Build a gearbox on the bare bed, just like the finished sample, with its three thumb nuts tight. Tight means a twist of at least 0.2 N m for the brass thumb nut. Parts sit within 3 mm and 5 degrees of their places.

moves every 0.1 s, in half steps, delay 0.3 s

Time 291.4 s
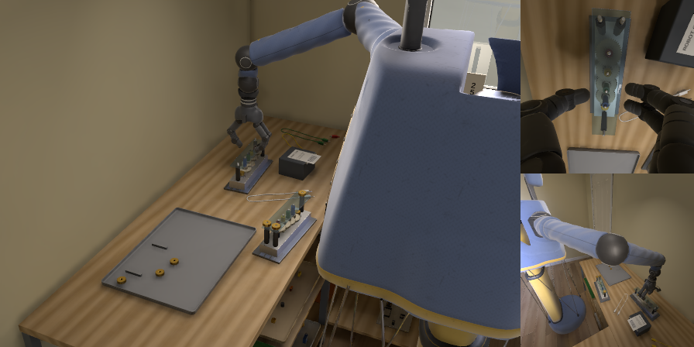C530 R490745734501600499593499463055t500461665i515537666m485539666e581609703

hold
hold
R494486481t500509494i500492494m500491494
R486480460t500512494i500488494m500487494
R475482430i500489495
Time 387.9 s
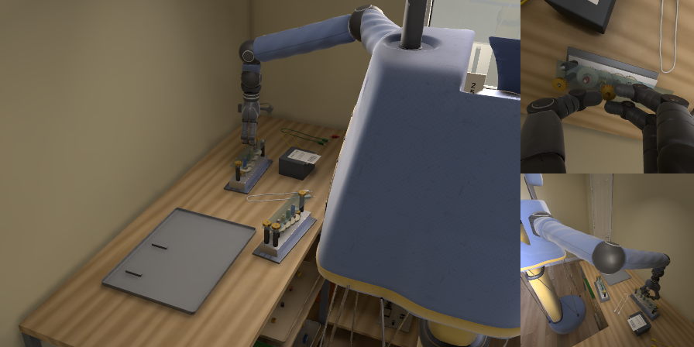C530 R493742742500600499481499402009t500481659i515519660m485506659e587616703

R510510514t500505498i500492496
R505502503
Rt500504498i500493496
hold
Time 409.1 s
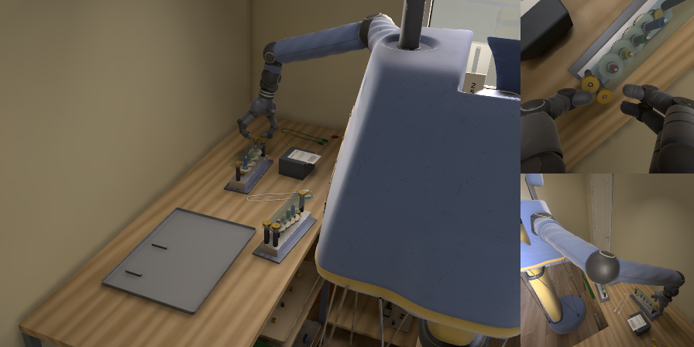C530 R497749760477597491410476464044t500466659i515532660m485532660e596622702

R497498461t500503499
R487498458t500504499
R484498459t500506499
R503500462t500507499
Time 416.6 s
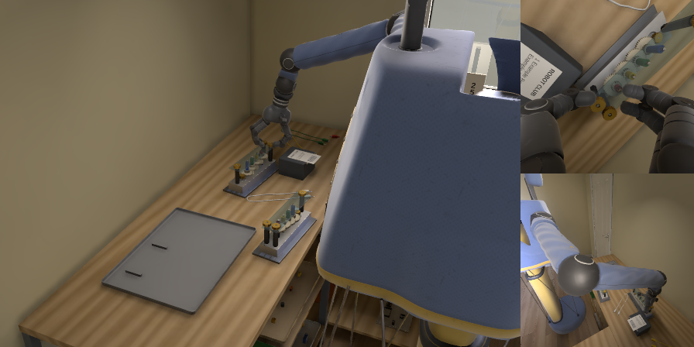C530 R510749745476597495405476479038t500471657i515532660m485532660e617618700

R495494468
R522492468
R526496467
R513498461
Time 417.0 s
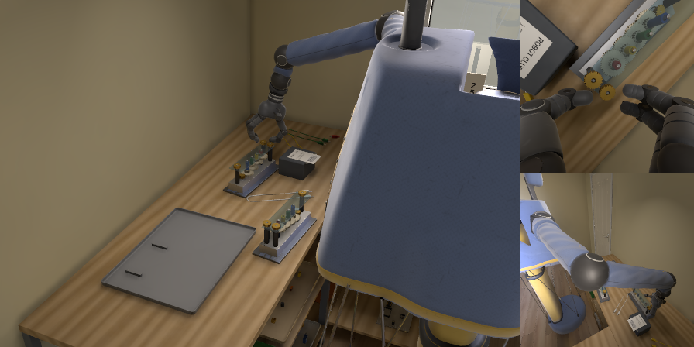C530 R503749752476597495405476479043t500467659i515532660m485532660e610619701

R501498460
R491500457t500503499
R475500459t500506499
R468500463t500510498
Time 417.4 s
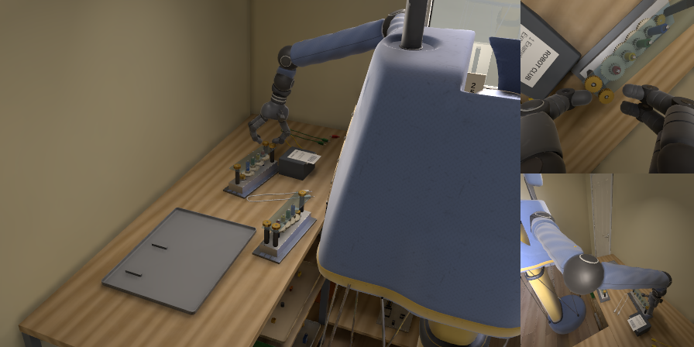C530 R508748748476597496405476478047t500463659i515532660m485532660e615618700

R486500467t500514497
R507500473t500518496
R526498517t500516496
R529494556t500512496
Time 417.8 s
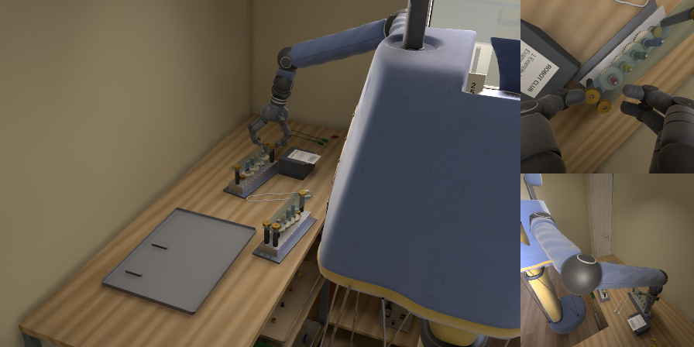C530 R507748743477597496405477479055t500455660i515532660m485532660e615618700

R521492556
Rt500501499
Rt500495501
Rt500493502
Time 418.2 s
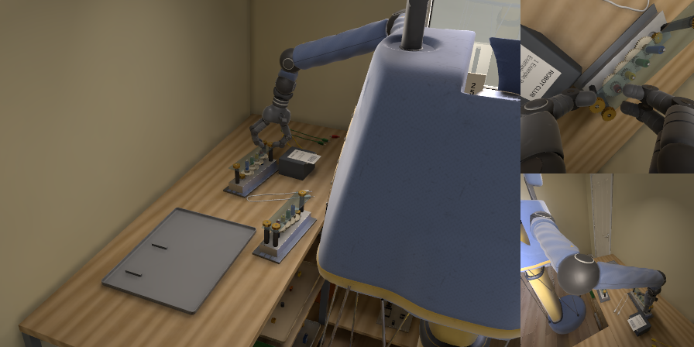C530 R510748746476597495405476479036t500473657i515532660m485532660e616618700

R501494496t500493502
hold
Rt500498501
hold
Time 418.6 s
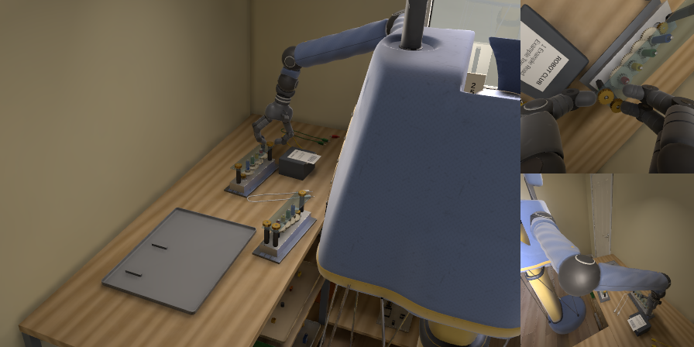C530 R511748748476597495405476479040t500469657i515532660m485532660e617618700

hold
hold
R501492504t500506500i500492500m500492500
R502490508502494499500i500489500m500489500
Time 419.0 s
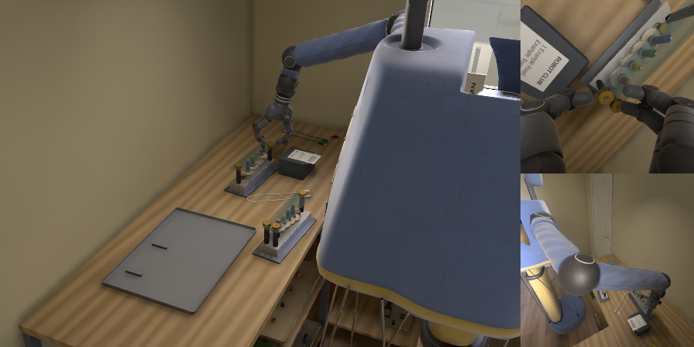C530 R511748748476597495405476479043t500466659i515532660m485532660e617618700

R502492506510462497500i500494500m500494500
R500496500519426492500t500503500i500495500m500495500
R497496497522408489500t500502500
R497496497521404487500t500502500e452500508
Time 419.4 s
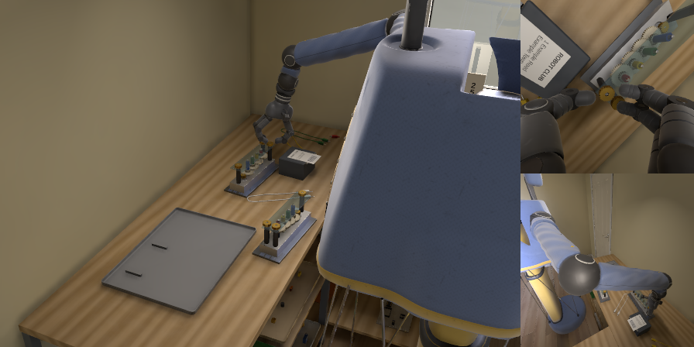C530 R511748750477597495408477468029t500472659i515524660m485524660e616618700

R499496496519404486500t500504500
R499494496517404487500t500501499i500499500m500499500
R501496496512402486500t500502500
R499496498510400485500t500501499
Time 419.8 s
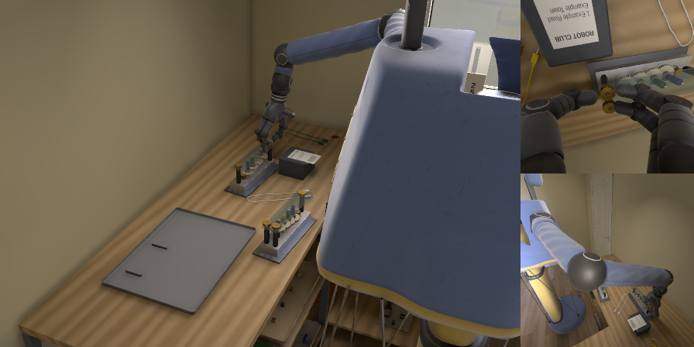C530 R511748750486599497442490420025t500474659i515522660m485522660e611618701

R497500497506414486500t500501500
R499510498503452491500t500501500i500501500e459504504
R501514498e471504502
R502506499
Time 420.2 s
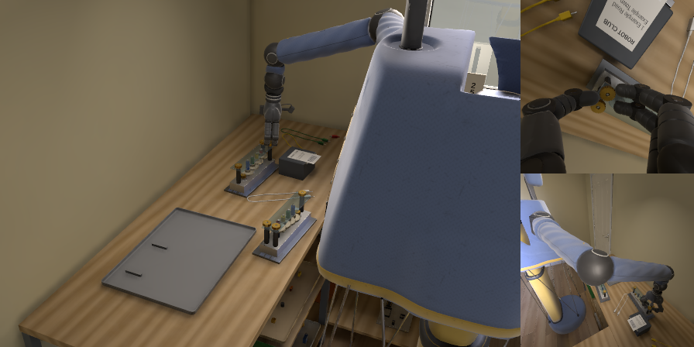C530 R511748750498600500515500401022t500476658i515521660m485521660e601618702

hold
hold
hold
hold
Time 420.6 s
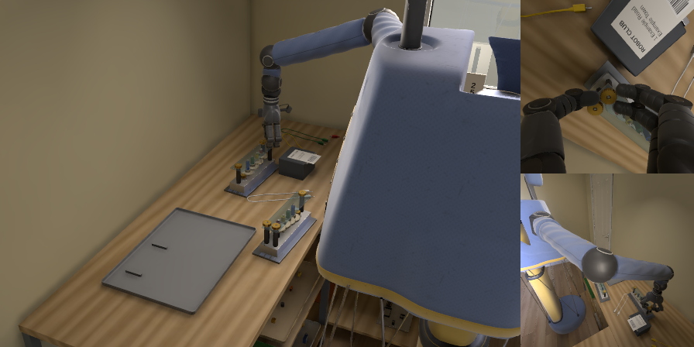C530 R511750750500600500521500402022t500477658i515522660m485521660e598618703

R501496496t500502500i500498500m500498500
R498494494t500505500i500495500m500496500
Rm500496500
Rt500499500i500495500m500496500
Ri500495500m500496500
R503498495501504502500i500501500m500496500
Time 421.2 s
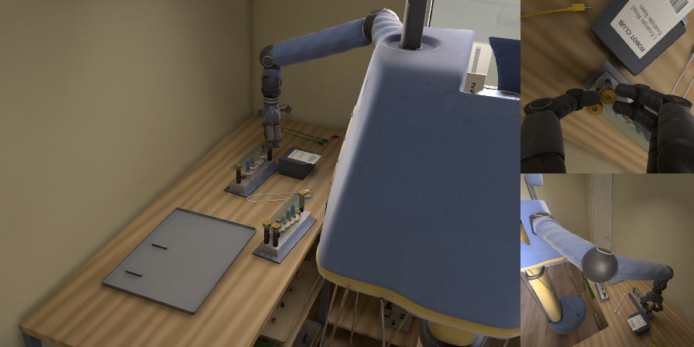C530 R510750750500600500521500402017t500479658i515519660m485519660e598618703

R501498498501524502500i500501500m500496500
R502496499500546500500t500501500i500499500m500501500
R501496498500558500500t500507498i500494498m500496498
R501496498500560500500t500512494i500490495m500491495
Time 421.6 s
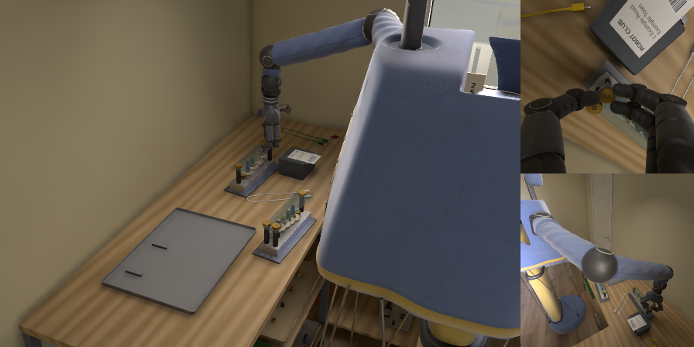C530 R511750749499600500518500402015t500478658i515517660m485515660e599619702

R501496498500560500500t500515492i500487493m500487493
R499498498500558500500m500486492
R499498498500538500500i500487493m500485492
hold
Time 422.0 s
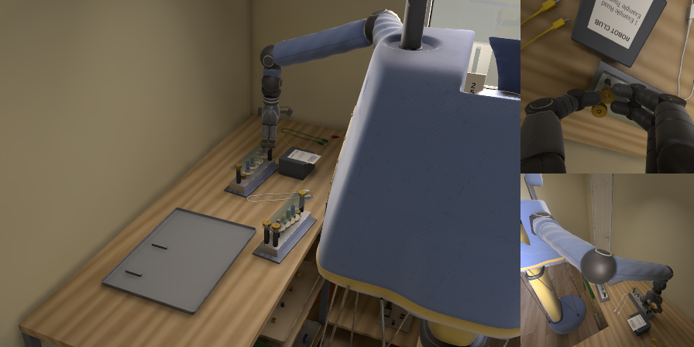C530 R511750750500600500482500402014t500480658i515516660m485517661e599619702

hold
hold
R501496498
hold
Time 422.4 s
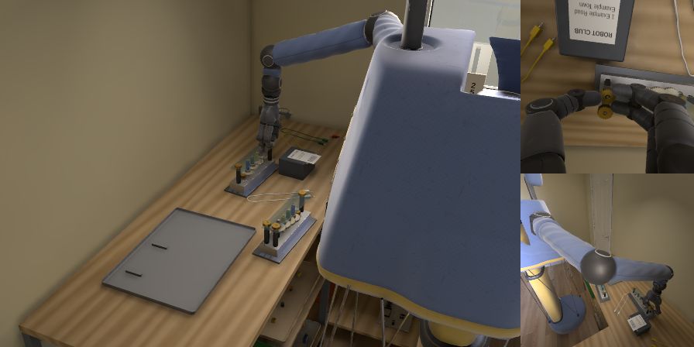C530 R511750750500600500457500410013t500480658i515516660m485517661e599620702

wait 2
Rt500509496i500492496m500490495
R499498498t500502499i500499499m500498499
Rt500499500i500501500m500501500
Rt500497500i500503500m500503500
Rt500495500i500504500m500504500
Ri500504500
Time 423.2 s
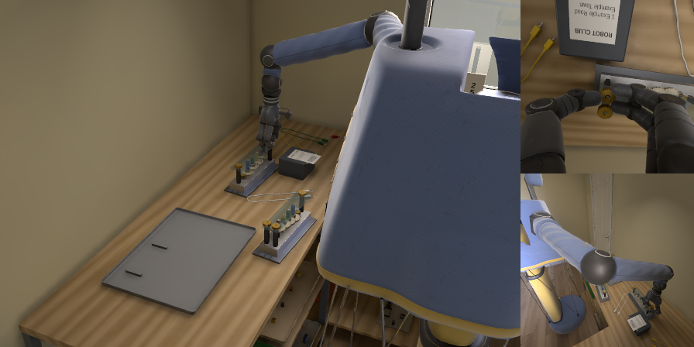C530 R511750750500600500457500410014t500480658i515516660m485517661e600620702

Rt500499500i500504500m500503500
hold
Rt500501501
hold
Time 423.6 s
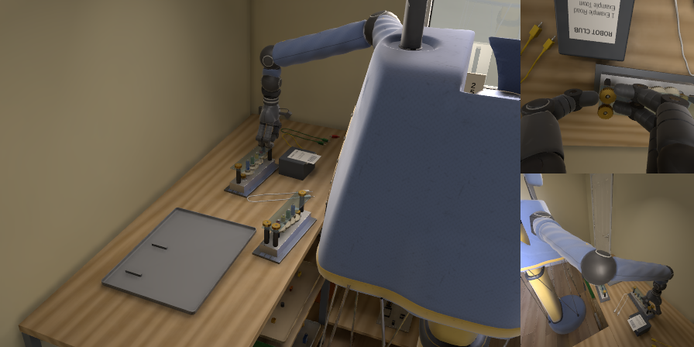C530 R511750750500600500457500410022t500476658i515520660m485521661e599620702

hold
Rm500500499
R501496498500486500500
R501496498500452500500
R499496496500424500500
R499496496500412500500
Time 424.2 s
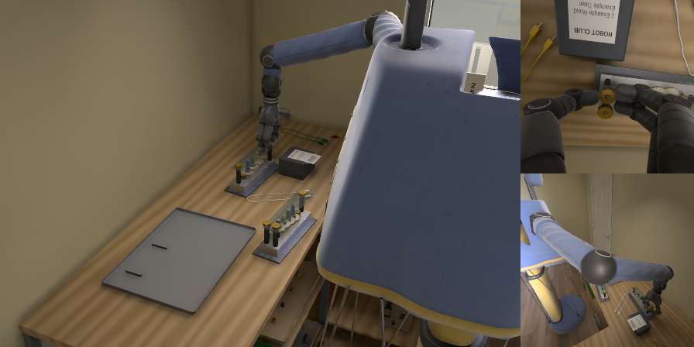C530 R511750750500600500457500410022t500477659i515522660m485522660e599620702

R501496496502424499500
R501496498502456499500
hold
hold
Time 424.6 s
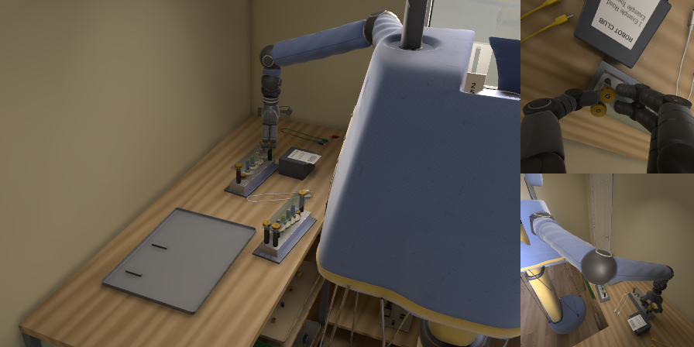C530 R510750750500600500509500400022t500477659i515522660m485522660e599620702

Rt500503500i500497500m500498500
Rt500505500i500495500m500495500
R503496495t500505500i500495500
Rt500501500i500495500m500495500
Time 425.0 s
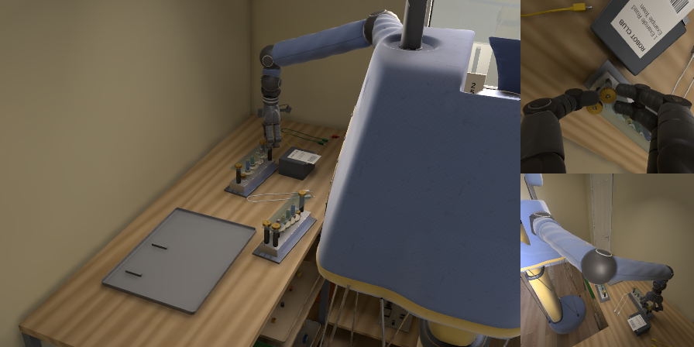C530 R510750750500600501521501402022t500477659i515522660m485522660e599620702

Rt500498499i500494499m500495500
Ri500499499m500495500
Rt500502499i500498499m500499500
Rt500509496i500494496m500496497
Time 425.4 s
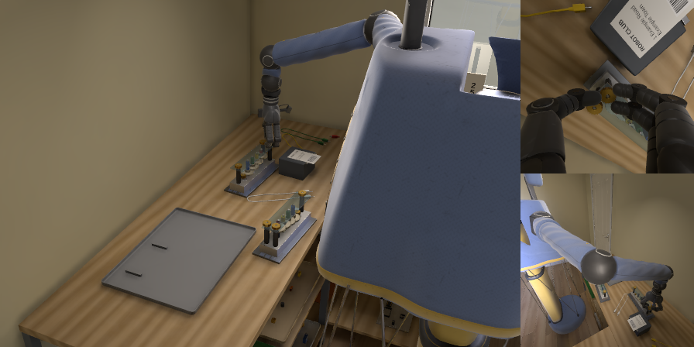C530 R511750750500600501521501402015t500479659i515517661m485516660e599620702

Rt500514494i500490495m500492495
R501498498t500511494i500491495m500492495
Rt500512494i500489495m500490495
Rt500513493i500488494m500489494
Rt500515492i500487493m500488493
R501498498500510500500i500486493m500487493
R501498498500524500500
R501498498501532502500t500515492
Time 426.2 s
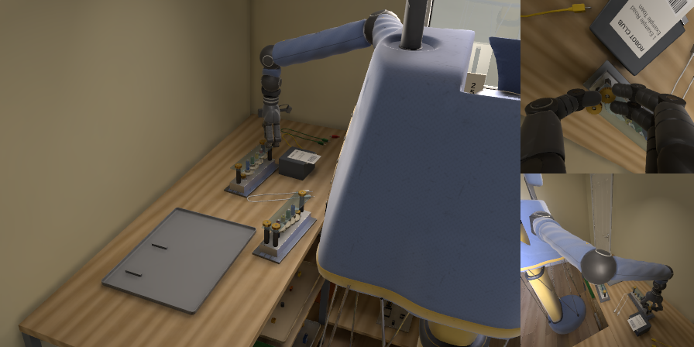C530 R511750749500600500521500402013t500480658i515516660m485516660e599620702

R501498498501534502500
R501498498500534500500e488504501
R501500498500534500500
R499500496500524500500m500486491
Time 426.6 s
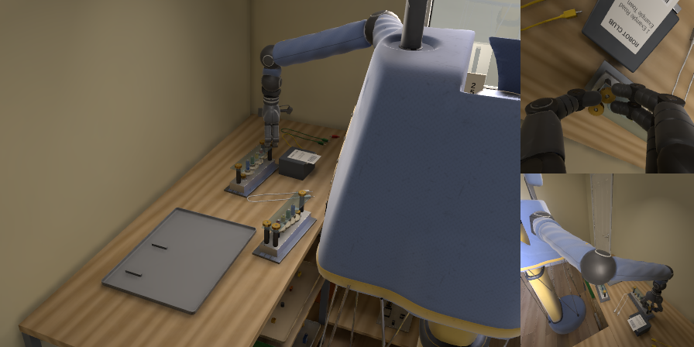C530 R511750749500600501502501400013t500480658i515515661m485516661e600620702

hold
hold
R501496498500500500500
hold
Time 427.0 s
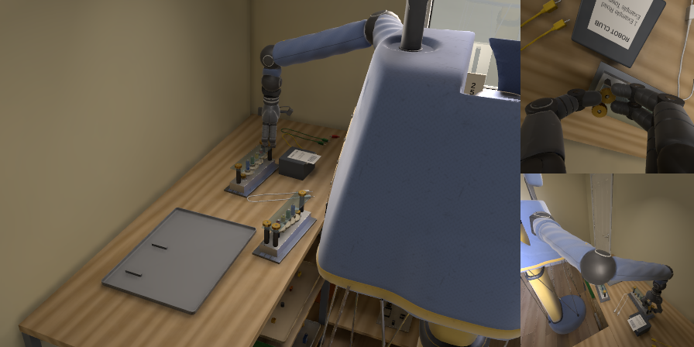C530 R511750750500600501487501401013t500480658i515515661m485517661e599620702

hold
hold
Rt500514493i500488493
Rt500507497i500494497m500493496
R499498496501504502500t500499500i500501500m500500501
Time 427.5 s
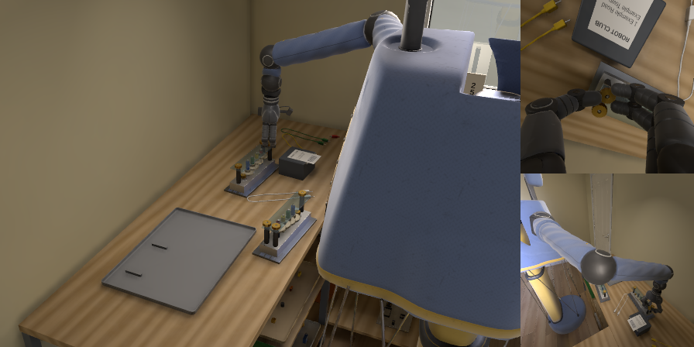C530 R511750750500600501488501401013t500480658i515515661m485517661e599620702

R499500496t500498500i500502500m500502500
Rt500497500i500503500m500503500
Rt500496500i500505500m500505500
Rt500491501i500513501m500509500
Rt500489502i500515500m500512500
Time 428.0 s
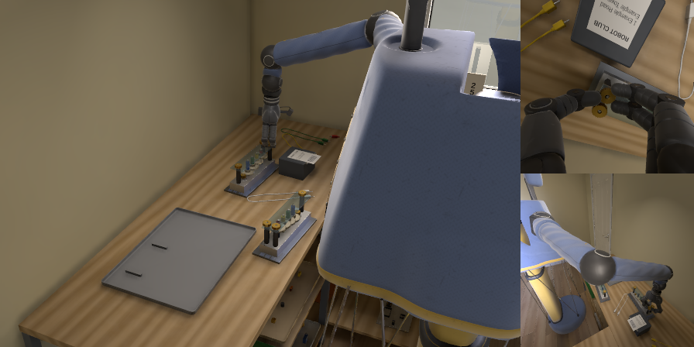C530 R511750749500600501486501401015t500479658i515515661m485517661e600620702

Rt500493501i500511499m500509499
Ri500505499
hold
hold
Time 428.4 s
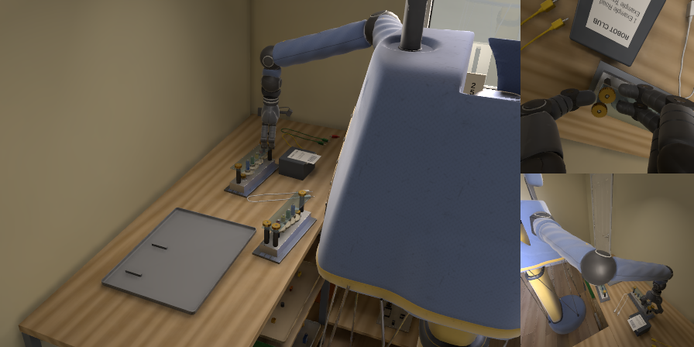C530 R510750749500600501486501401038t500468659i515529661m485529661e600620702

R501496498
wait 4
R501484498
R501466498
R502444493
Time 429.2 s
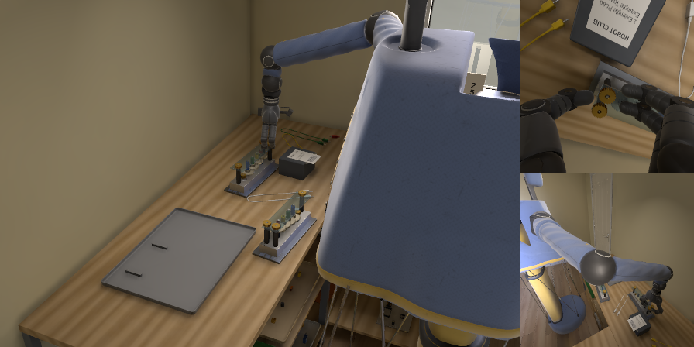C530 R511750749499600501486501401040t500468659i515531660m485531660e600620702

R504426486
R511414466
R519414438
R524420413
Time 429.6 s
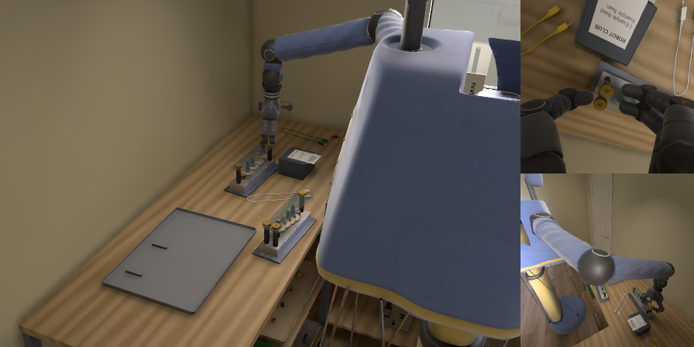C530 R511742749499600501486501401040t500468659i515531660m485531660e602618702

R530430397498500499500
R530440397
R527450407
R520462425
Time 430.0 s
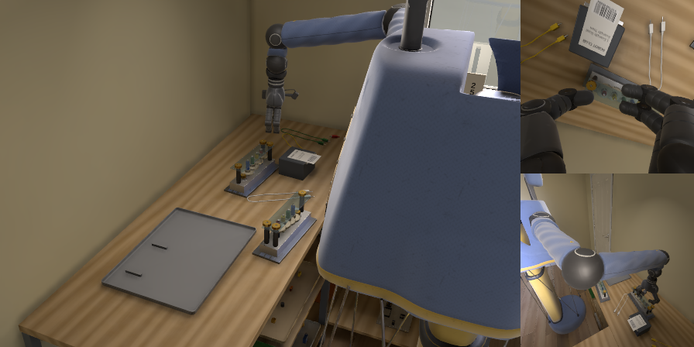C530 R516724733499600502486501401040t500468659i515531660m485531660e617613700

R514474448
R507484469
hold
R502496493
